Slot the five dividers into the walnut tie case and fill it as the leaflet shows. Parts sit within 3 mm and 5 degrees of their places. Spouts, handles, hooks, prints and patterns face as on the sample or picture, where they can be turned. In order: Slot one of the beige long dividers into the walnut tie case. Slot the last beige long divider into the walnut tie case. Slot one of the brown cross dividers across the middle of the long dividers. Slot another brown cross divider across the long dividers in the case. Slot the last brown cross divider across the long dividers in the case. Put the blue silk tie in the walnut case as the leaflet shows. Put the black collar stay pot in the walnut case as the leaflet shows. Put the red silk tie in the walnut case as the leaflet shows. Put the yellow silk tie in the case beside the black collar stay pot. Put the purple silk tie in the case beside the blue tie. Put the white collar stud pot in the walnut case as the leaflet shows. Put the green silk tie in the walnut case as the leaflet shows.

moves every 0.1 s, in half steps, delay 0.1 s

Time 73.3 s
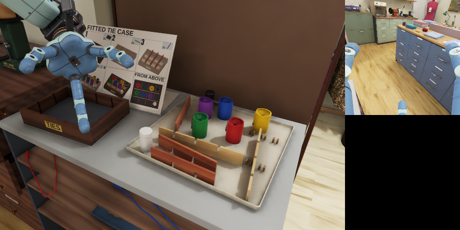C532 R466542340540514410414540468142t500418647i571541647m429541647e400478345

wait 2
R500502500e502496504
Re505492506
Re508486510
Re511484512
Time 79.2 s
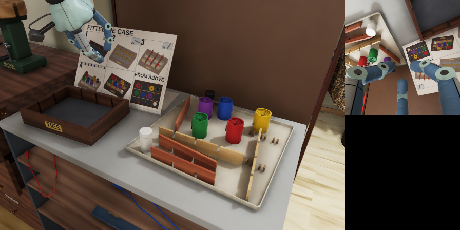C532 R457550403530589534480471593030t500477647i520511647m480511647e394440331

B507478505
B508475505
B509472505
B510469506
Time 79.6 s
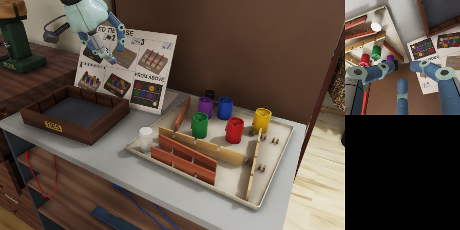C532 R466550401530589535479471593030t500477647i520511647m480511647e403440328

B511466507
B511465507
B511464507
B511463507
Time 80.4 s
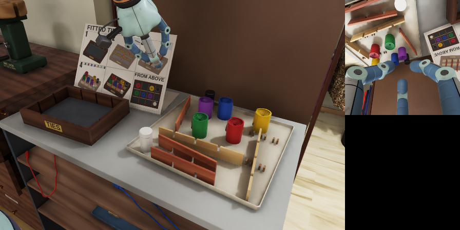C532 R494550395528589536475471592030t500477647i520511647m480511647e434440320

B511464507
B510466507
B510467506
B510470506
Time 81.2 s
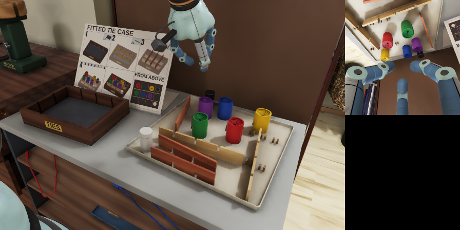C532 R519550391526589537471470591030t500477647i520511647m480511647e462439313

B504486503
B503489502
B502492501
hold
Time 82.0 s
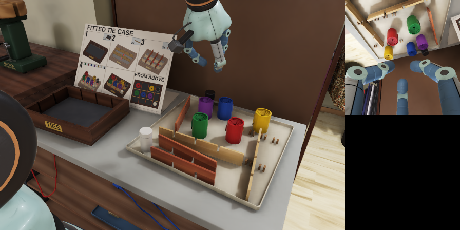C532 R525550390526589537470471591030t500477647i520511647m480511647e470440312

R501556503492524519500
R498572503488530524500
R498584503487538525500
R499590502485542526500
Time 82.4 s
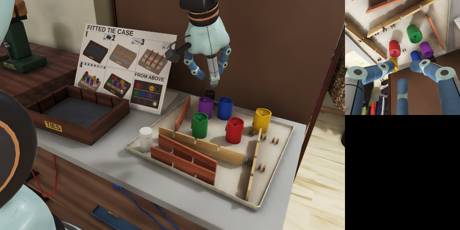C532 R525561390520594528490473596030t500477647i520511647m480511647e476444320

R499592502483542525500
R496592502481542524500
R496582502482540519500
R499572502484536516500
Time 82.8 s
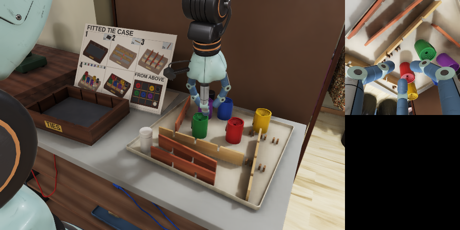C532 R524581390508599511526488596030t500477647i520511647m480511647e486455336

R499552502490526510500
R497536501493516507500
R498516499495508504500
R500506500
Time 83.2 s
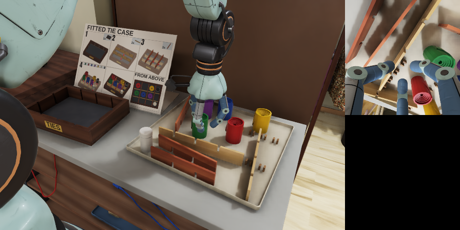C532 R524594390500600500546500589030t500477647i520511647m480511647e492464344

hold
hold
R500516500
R502534501
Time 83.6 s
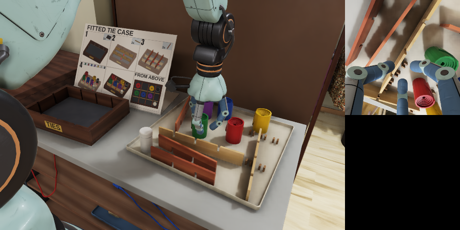C532 R524595390499600499547501588030t500477647i520511647m480511647e492465345

R502544501501500498500
R503546499
R501542498
R500532500
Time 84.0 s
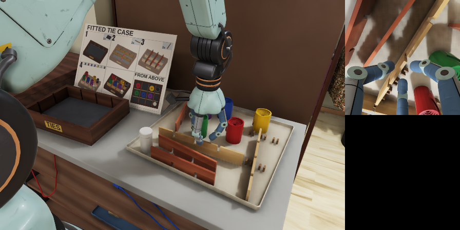C532 R524604390500600499547501588030t500477647i520511647m480511647e495470349

R500516500
hold
R500500500
hold
Rt500505500i495497500m505497500
hold
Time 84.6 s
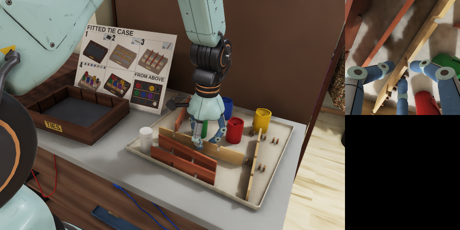C532 R524608390500600500547500588030t500477647i520511647m480511647e496473350

Rt500505500
Rt500505500i495497500m505497500
Rt500505500i495497500m505497500
Rt500505500i495497500m505497500
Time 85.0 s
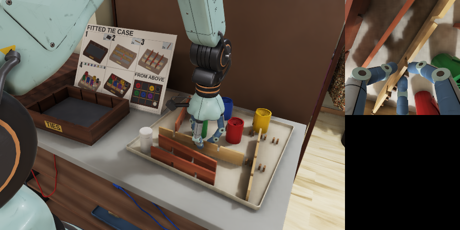C532 R524608390500600500547500588019t500483647i515509647m485509647e496473350

Rt500505500i495497500m505497500
Rt500505500i495497500m505497500
Rt500500499i499499499m506497499
Rt500499499m506496499
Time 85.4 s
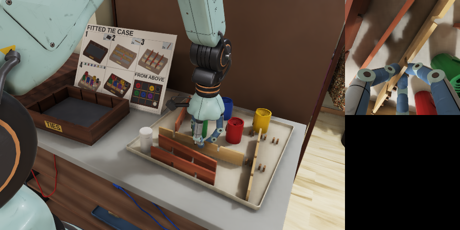C532 R524608390500600500547500588009t500487647i510506648m490506648e496473350

Rt500509496i490493494m510494494
Rt500522489i474485482m524486481
Rt500533479i464479467m534480465
Rt500534475i464478463m535478461
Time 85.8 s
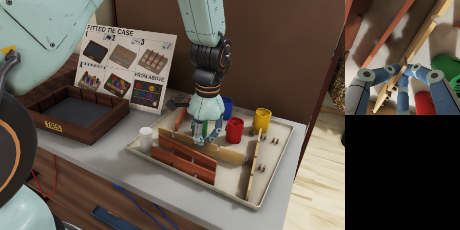C532 R524608390500600500547500588003t500488647i507505646m495505647e496473350

R500496500
R500478500t500532476i465478463
R500458500
R497434501500496500500
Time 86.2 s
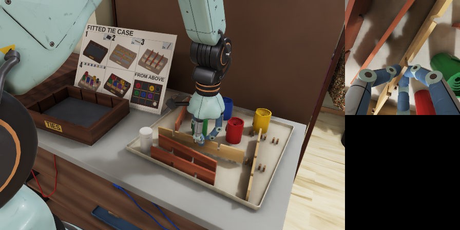C532 R524606390500600500547500588000t500490646i506505645m496505646e496472350

R489418505500492500500
R471420514500474500500
R451438525499456502500
R436458533497442501500
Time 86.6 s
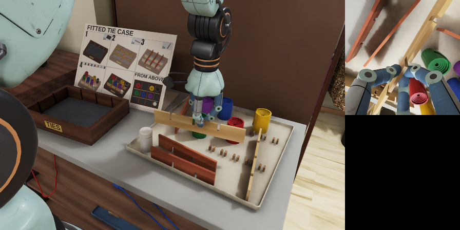C532 R521590392501600500538500593000t500490646i506505645m496505646e489462343

R425474538499432502500
R419488539499428502500
R419496539500428500500
R421502540500428500500
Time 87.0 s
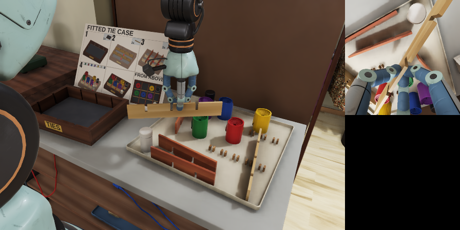C532 R505583399500600499489501599000t500490646i506505645m496505646e480459344

R422504539500428500500
R421504540501428503500
R421504540501428503500
R421506540500428500500
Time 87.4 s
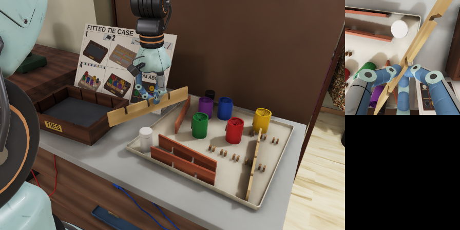C532 R487584408500600499439501579000t500490646i506505645m496505646e472460349

R422506539500430500500
R421506537499428502500
R421504540501428503500
R421504540502428501500
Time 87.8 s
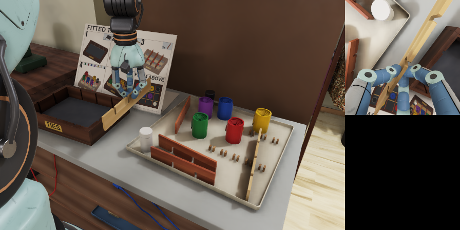C532 R470585416501600499406501535000t500490646i506505645m496505646e464463354

R422506539502428501500
R422506539500428500500
R422504539500430500500
R419504539502430501500
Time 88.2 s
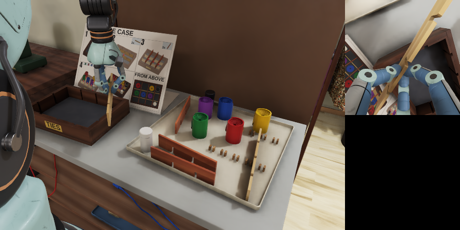C532 R452586425501600499402500480000t500490646i506505645m496505646e456468359

R421504540501428503500
R421506540500428500500
R423506537500430500500
R433508534502438501500
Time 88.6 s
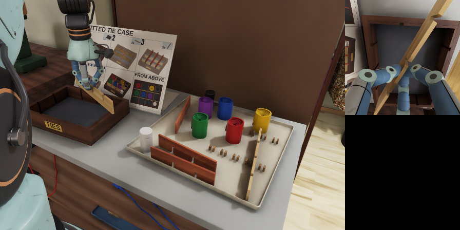C532 R435587434500600499427500432000t500490646i506505645m496505646e447475364

R447514527502452501500
R467524516502468501500
R483528507500484500500
R495520504
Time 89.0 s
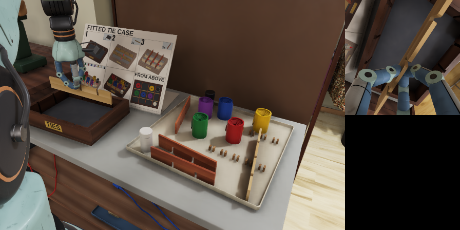C532 R423590439500600500457500410000t500490646i506505645m496505646e440482368

R499506502502500501500
hold
hold
hold
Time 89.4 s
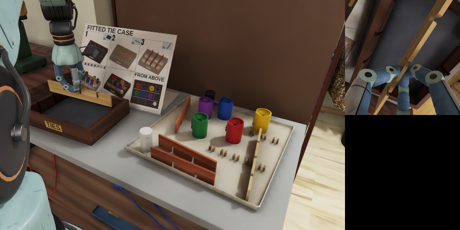C532 R422593440500600500459500409000t500490646i506505645m496505646e440483369

hold
R500504500500502500500
R500510500502504501500
R500512500502504501500
R502512501
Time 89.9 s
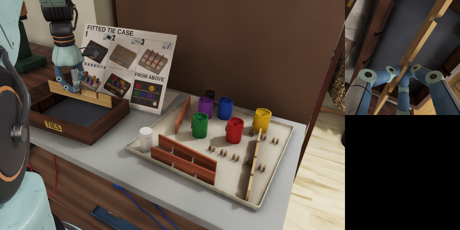C532 R422594440500600501458500409000t500490646i505505645m496505646e440484369

R502508501
R503506499
R503508499
R501512498
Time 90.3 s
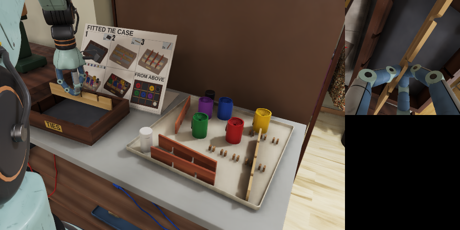C532 R422596440499600501457500410000t500490646i505505645m496505646e440485370

R498514499499500497500
R497514501498500496500
R497508501498500496500
hold
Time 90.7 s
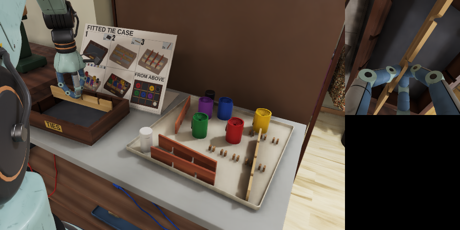C532 R422599440501600500457501410000t500490646i505505645m496505646e439487371

hold
R500512500
R500524500498500499500
R500528500
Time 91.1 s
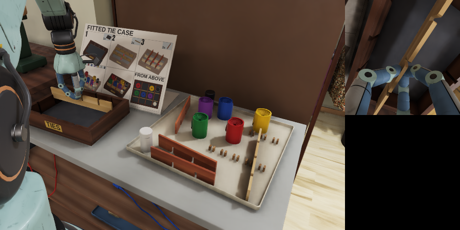C532 R422600440502600500457501410000t500490646i505505645m496505646e439488371

R500526500
R500520500499500502500
R500516500
R500510500
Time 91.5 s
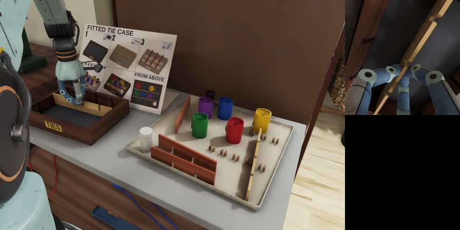C532 R422605440502600499457500410000t500490646i505505645m496505646e438492373

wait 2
Rt500517490i479487484m520487484
R500500500t500501500i499500500m501500500
Rt500498500i502501500m498501500
Rt500496500i503502500m497502500
Rt500490499i509504499m490505499
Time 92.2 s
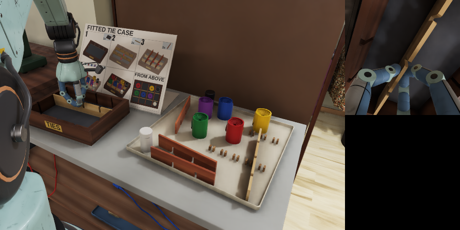C532 R422606440502600499457499410004t500488647i507506646m494507647e439492373

Rt500486499i511505500m488505500
Rt500490500i510504501m489504500
R500492500t500497501i507503501m493502501
R500474500
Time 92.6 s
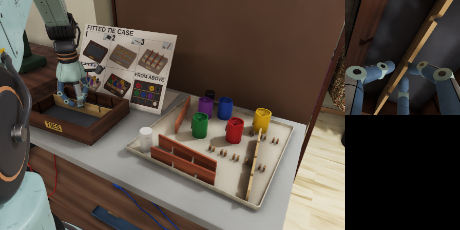C532 R422606440502600499457499410026t500476646i516510646m484511646e439493373

R505458496
R520454489500506500500m499500500
R540458481500514500500
R565474470500520500500
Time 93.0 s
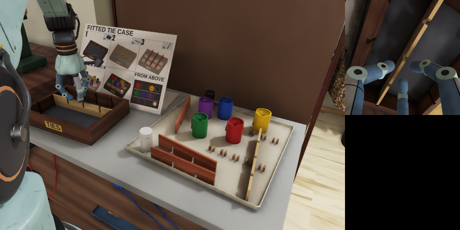C532 R424599439502600499455500411030t500477647i520512646m481512647e440487371

R585488462500526500500
R596494457500530500500
R597498455500532500500
R595498454498532499500
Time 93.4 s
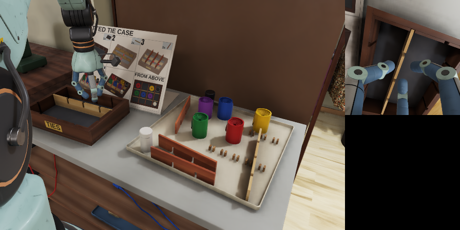C532 R441595431501600499439500421030t500477647i520512646m480512646e450477366

R598498453498532499500
R598498453501530498500
R597500455501530498500
R597500455500532500500
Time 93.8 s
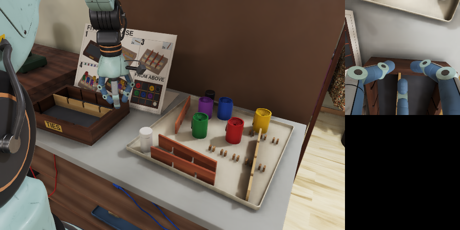C532 R463595421501600499422500437030t500477647i520512646m480512646e461470361

R596500457500530500500
R597498455498530499500
R595498454498532499500
R597498455501532498500
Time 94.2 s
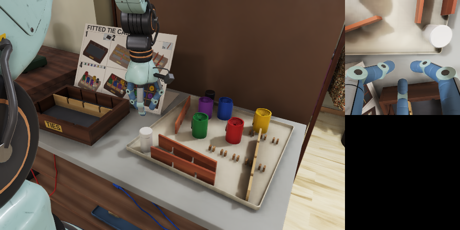C532 R484595411500600499409500458030t500477647i520512646m480512646e472467356

R598498453501530498500
R598500453500530500500
R597500455498532499500
R596498457498532499500
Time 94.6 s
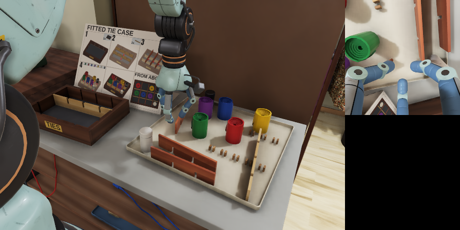C532 R506594402500600500402500481030t500477647i520512646m480512646e483465350

R597498455500532500500
R598500453500532500500
R597500455500530500500
R597498455498530499500
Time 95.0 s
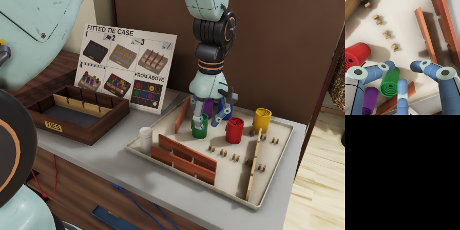C532 R527594392499600500400499505030t500477647i520512646m480512646e494467345

R596498457499530497500
R586500460501528498500
R573500465500524500500
R554500474500516500500
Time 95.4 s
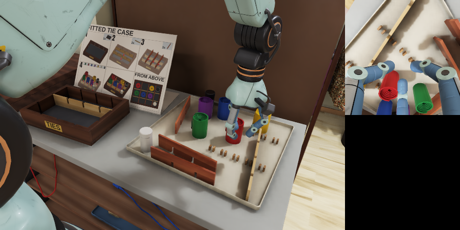C532 R548594383499600500404500528030t500477647i520512646m480512646e504470340

R535500485498510499500
hold
R503500499
hold
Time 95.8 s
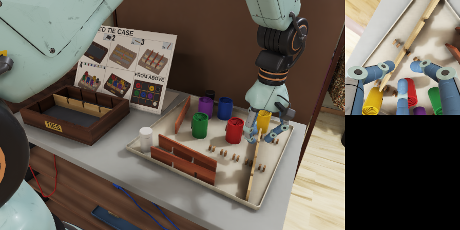C532 R557594379499600499407500536030t500477647i520512646m480512646e509472338

hold
R500518500
R500536500
R500548500
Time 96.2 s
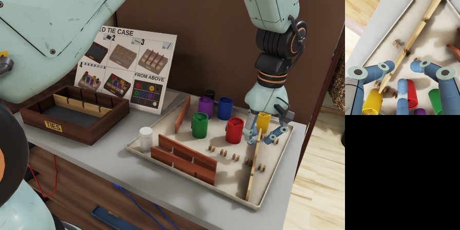C532 R557596379500600499407500536030t500477647i520512646m480512646e509473339

R500548500
R500542500
R500532500
R500518500
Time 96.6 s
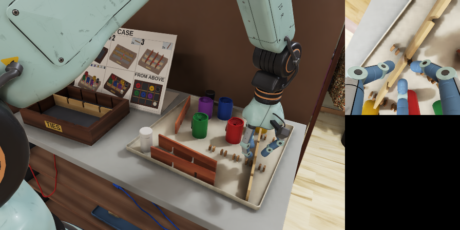C532 R557606379500600499407500536030t500477647i520512646m480512646e512479342

hold
hold
R500500500500502500500
hold
hold
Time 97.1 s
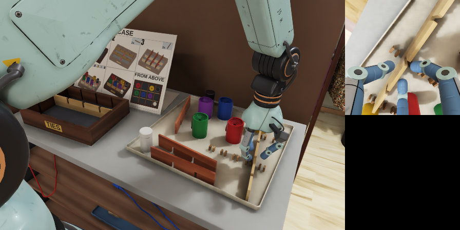C532 R557608379500600499407500536030t500477647i520512646m480512646e513480342

Rt500506500i497497500m504498500
hold
Rt500506500i496498500m504497500
Rt500506500i496498500m504497500
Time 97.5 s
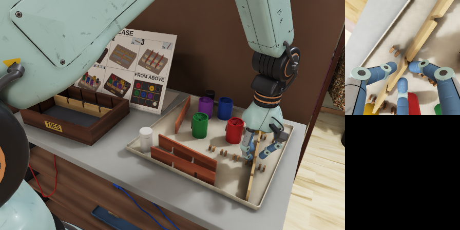C532 R557608379500600499407500537023t500482647i518510646m483510647e513480342

Rt500505500i496498500m504497500
Rt500506500i496498500m504498500
Rt500506500i496498500m504498500
Rt500506500i496498500m505497500
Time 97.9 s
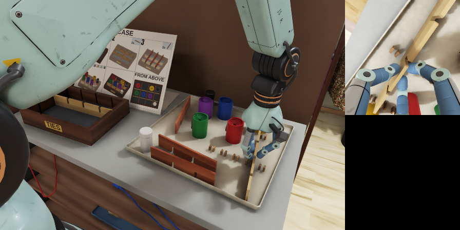C532 R557608379500600499407500537013t500488647i513508647m487508647e513480342

Rt500500499i496497500
Ri500499500m506496499
Rm507496499
Rm506496499
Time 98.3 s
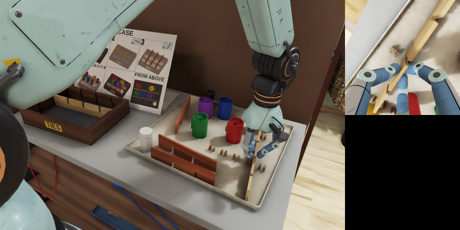C532 R557608379500600499407500537010t500487647i512507647m490506648e513480342

Rt500509496i490494495m509494494
Rt500521488i475486483m523486481
Rt500532478i465480468m533479466
Rt500533475i467479466m534478462
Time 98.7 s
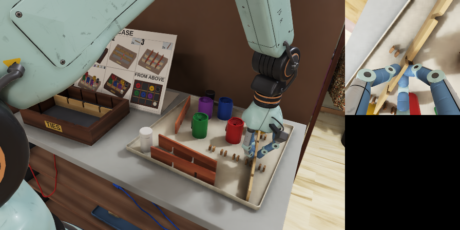C532 R557608379500600499407500537002t500489646i507505645m495505646e513480342

R500496500t500532476i468480468m533478464
R498478499t500531477i467480467
R498458499i467479466m532477465
R497434501500498500500
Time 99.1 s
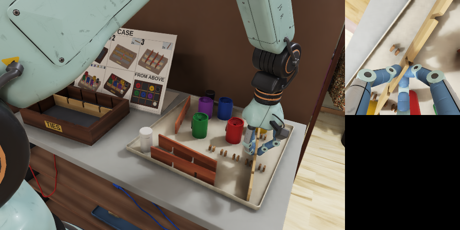C532 R557604379500600499407500537000t500490645i506505644m496505645e512479342

R492418504
R469422510500490500500
R444434517500482500500
R421452526500476500500
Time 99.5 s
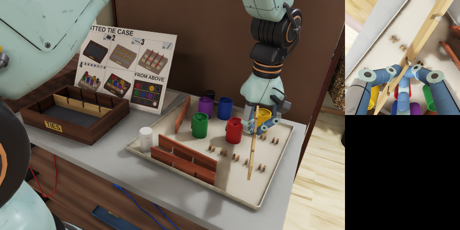C532 R552588380500600500405500531000t500490645i506505644m496505645e506468338

R407472533499472502500m531476465
R397486536499468502500
R398496534500468500500
R397502533500468500500
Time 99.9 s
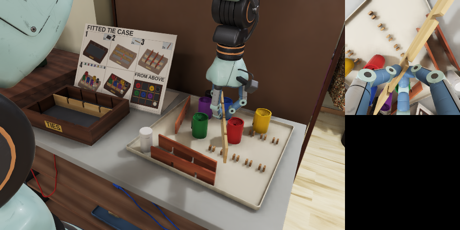C532 R531583387501600499400501510000t500490645i506505644m495505645e494460338

R396504535501468503500
R397504536501468503500
R398504534499468502500
R397504533499468502500
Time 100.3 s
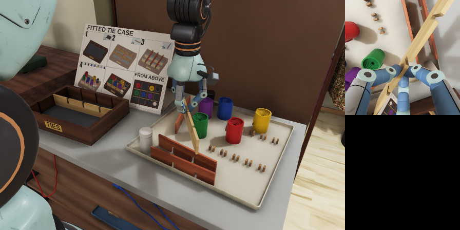C532 R508583394500600499401500485000t500490645i506505644m495505645e483457341

R396504535502468501500
R397506533502470501500t501531477m531475465
R397504533499468502500
R398504534499468502500
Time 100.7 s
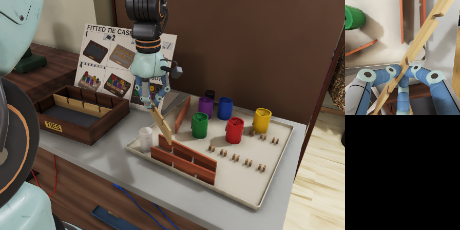C532 R485585401501600499408500462000t500490645i505505644m495505645e473457345

R397506536502468501500
R398506534502468501500
R398504534499468502500
R396504535499468502500t501531477m530474465
